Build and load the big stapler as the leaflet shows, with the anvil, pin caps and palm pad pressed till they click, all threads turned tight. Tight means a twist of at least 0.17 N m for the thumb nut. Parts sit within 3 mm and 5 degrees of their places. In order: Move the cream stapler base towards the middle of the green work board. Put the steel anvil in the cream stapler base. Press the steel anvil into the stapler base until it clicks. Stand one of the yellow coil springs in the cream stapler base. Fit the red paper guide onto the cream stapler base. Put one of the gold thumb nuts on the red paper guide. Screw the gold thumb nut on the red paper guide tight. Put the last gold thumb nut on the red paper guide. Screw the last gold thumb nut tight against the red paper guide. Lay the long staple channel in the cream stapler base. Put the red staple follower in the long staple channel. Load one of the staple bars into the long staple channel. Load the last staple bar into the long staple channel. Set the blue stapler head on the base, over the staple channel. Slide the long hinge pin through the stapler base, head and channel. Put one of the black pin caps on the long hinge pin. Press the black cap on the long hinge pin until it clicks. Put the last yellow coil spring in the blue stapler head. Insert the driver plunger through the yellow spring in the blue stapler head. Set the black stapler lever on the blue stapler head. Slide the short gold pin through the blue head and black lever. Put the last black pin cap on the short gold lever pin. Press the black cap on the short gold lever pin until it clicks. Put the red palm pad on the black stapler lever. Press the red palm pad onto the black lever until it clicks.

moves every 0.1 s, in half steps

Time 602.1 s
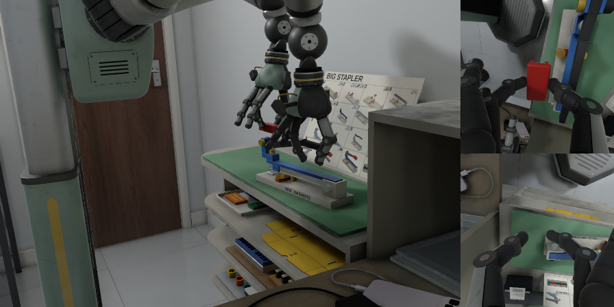C515 R541562482500600500436500577025t500478645i523603629m500521647r477602629e523458419 L526554536483598490584519550026t500523644i523420645m500480646r477421645e503459607

L606494446
L602492459
L584496468
L554508481
L528518491
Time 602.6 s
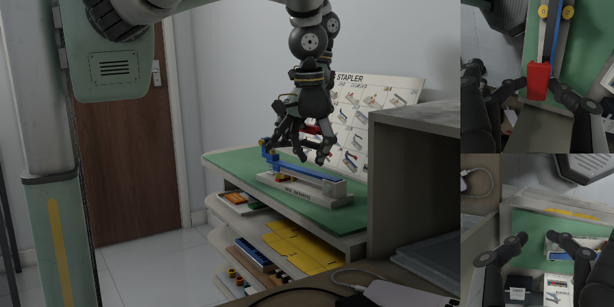C515 R541562482500600500436500577025t500478645i523603629m500521647r477602629e523457419 L548555526482598490584520550026t500523644i523420645m500480646r477421645e508461584

L509514499
hold
hold
hold
hold
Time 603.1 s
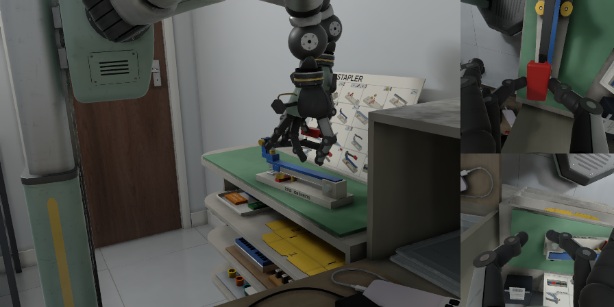C515 R541562483500600500436500577025t500478645i523603629m500521647r477602629e523457419 L549556526483598490584520550026t500523644i523420645m500480646r477421645e508462583

hold
L498500504
L496500505
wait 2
L497498502
hold
L498500504
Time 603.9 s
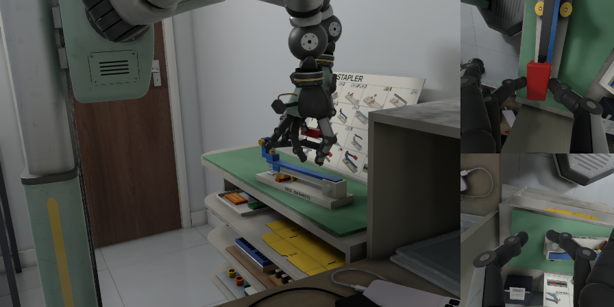C515 R541562482500600500436500577025t500478645i523603629m500521647r477602629e523457419 L549556527483598490584520550026t500523644i523420645m500480646r477421645e508462583

L499504503499498503500
L501506504498498504500
L501508504
L501508504497500502500
L501506504498500504500
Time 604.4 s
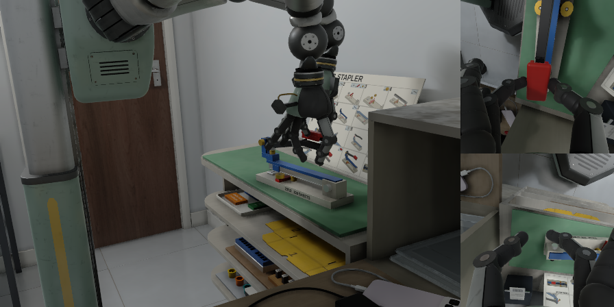C515 R541562482500600500436500577025t500478645i523603629m500521647r477602629e523457419 L550559527480597488583523551026t500523644i523420645m500480646r477421645e508464583

L501504504
L497504502
L496504501
hold
L497502502
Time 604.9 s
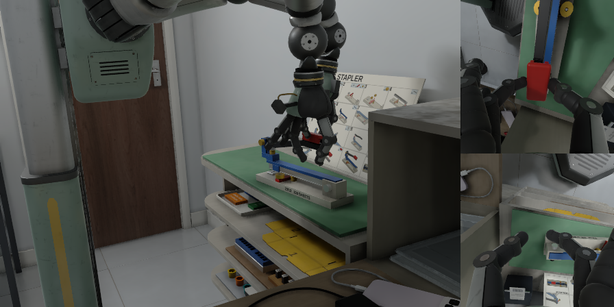C515 R541562482500600500436500577025t500478645i523603629m500521647r477602629e523457419 L550560527480597488583524551026t500523644i523420645m500480646r477421645e509465582

L497502502
L496502501
hold
L493500500
L493500500
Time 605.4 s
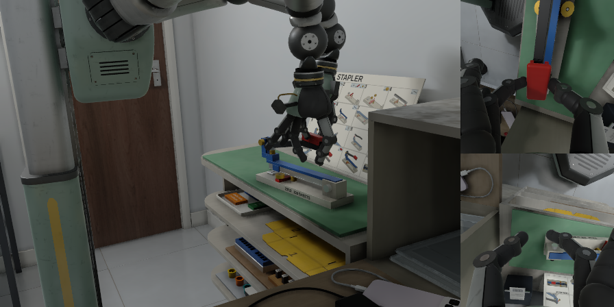C515 R541562482500600500436500577025t500478645i523603629m500521647r477602629e523457419 L550561527480597488583524551026t500523644i523420645m500480646r477421645e509466582

L493500500501500497500
L493500500503500491500
L493502500507500486500
L493502500509500484500
L497498502498500501500
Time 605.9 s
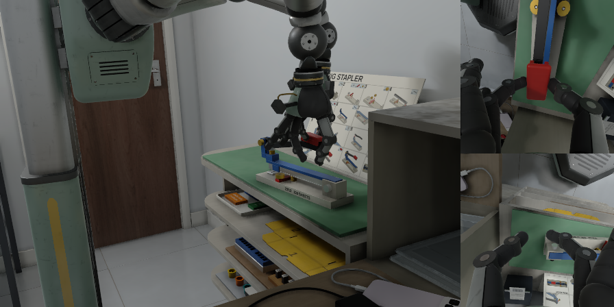C515 R541562482500600500436500577025t500478645i523603629m500521647r477602629e523457419 L549560527488599492585514551026t500523644i523420645m500479646r477421645e508464584

hold
hold
L498500501
hold
hold
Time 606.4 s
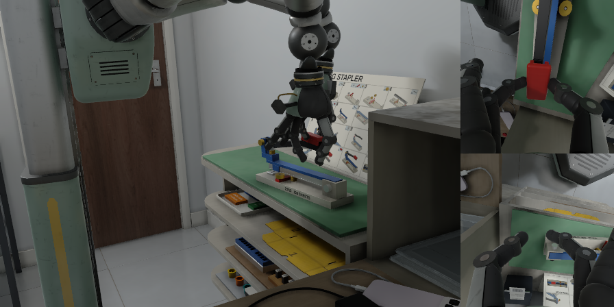C515 R541562482500600500436500577025t500478645i523603629m500521647r477602629e523457419 L549560527485598490584518551026t500523644i523420645m500479646r477421645e508465584

L497496502
L498494501
L498490501
L496488501
L497488502
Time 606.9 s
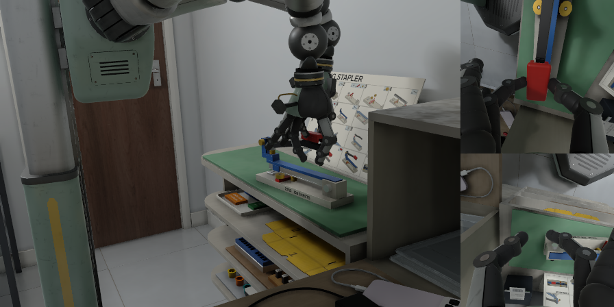C515 R541562482500600500436500577025t500478645i523603629m500521647r477602629e523457419 L549559527485598490584518551026t500523644i523420645m500479646r477421645e508464584

L498490501
L498494501
hold
hold
L499500503499502503500
L501500504500502507500
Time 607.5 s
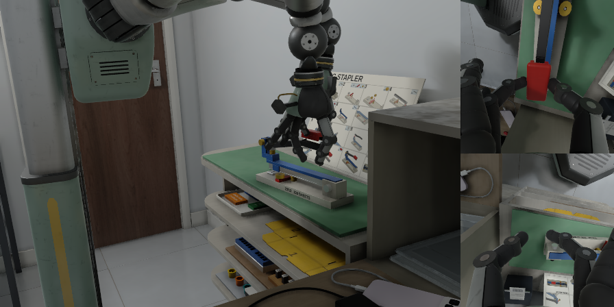C515 R541562482500600500436500577025t500478645i523603629m500521647r477602629e523457419 L549558527484598490584519550026t500523644i523420645m500479646r477421645e508464584

L501502502498502508500
L501500502497502507500
hold
hold
hold
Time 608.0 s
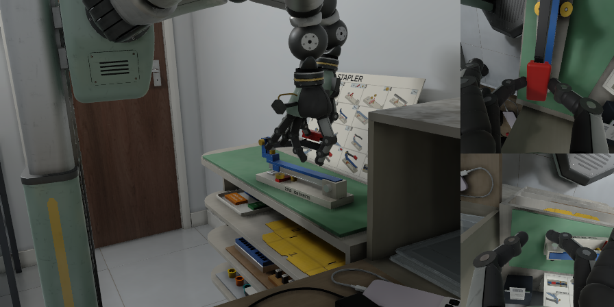C515 R541562482500600500436500577025t500478645i523603629m500521647r477602629e523457419 L550558527479597489584524549026t500523644i523420645m500479646r477421645e508465581

hold
Li500501500m500520493
L497500502500502500500
hold
L495500503i500501500
L495502503
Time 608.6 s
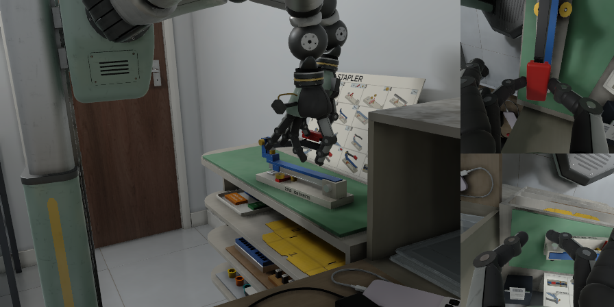C515 R541562482500600500436500577025t500478645i523603629m500521647r477602629e523457419 L550559527479597489584524548026t500523644i523421645m500479646r477421645e508465581

L497504502
hold
L497502502
L497502502
L496502501
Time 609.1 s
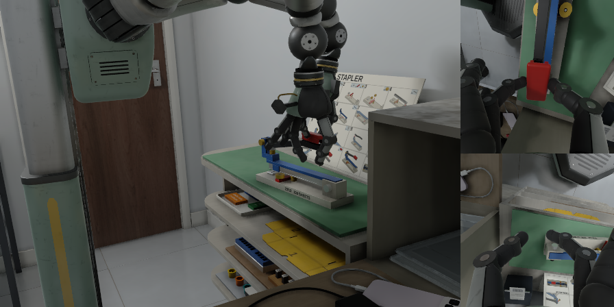C515 R541562482500600500436500577025t500478645i523603629m500521647r477602629e523457419 L550560527479597489584524548026t500523644i523422645m500479646r477421645e509465581

L493500500
L492498498
L493498500
L493498500503502493500
L493500500507502488500
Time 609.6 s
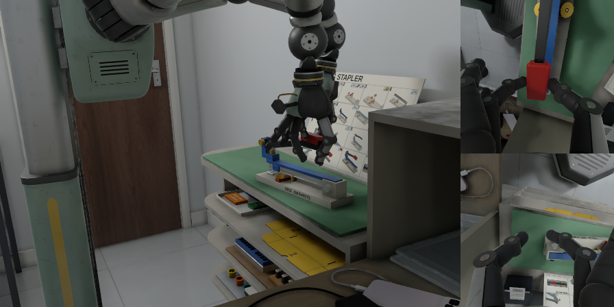C515 R541562482500600500436500577025t500478645i523603629m500521647r477602629e523457419 L549560527480598490585522548026t500523644i523422645m500479646r477421645e509465582

L493500500507500486500
L492500498507500486500
L493502500509500484500
L493502500507500486500
L494500502503500491500
